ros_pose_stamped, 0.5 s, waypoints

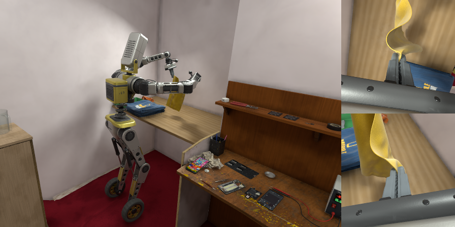R 589 -81 1133, 22 79 -58, 97 -11 22, 2. L 544 65 1213, 22 -25 -94, -97 -11 -20, 2. Base. Camera -720 -1420 1492, 61 72 -32, 77 -63 6
right_pose: {position: {x: 0.5890, y: -0.0806, z: 1.1332}, orientation: {x: -0.628, y: -0.629, z: -0.399, w: 0.227}}
right_gripper: {position: 0.0020}
left_pose: {position: {x: 0.5435, y: 0.0654, z: 1.2132}, orientation: {x: 0.726, y: -0.667, z: 0.168, w: 0.016}}
left_gripper: {position: 0.0019}
base: {forward: 0.0000, left: 0.0000, turn_left: 0.000}

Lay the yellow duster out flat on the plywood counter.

right_pose: {position: {x: 0.6446, y: -0.1079, z: 1.1514}, orientation: {x: -0.617, y: -0.731, z: -0.292, w: -0.024}}
right_gripper: {position: 0.0037}
left_pose: {position: {x: 0.6188, y: 0.0852, z: 1.1571}, orientation: {x: 0.706, y: -0.664, z: 0.230, w: -0.093}}
left_gripper: {position: 0.0000}
base: {forward: -0.0001, left: 0.0000, turn_left: 0.000}
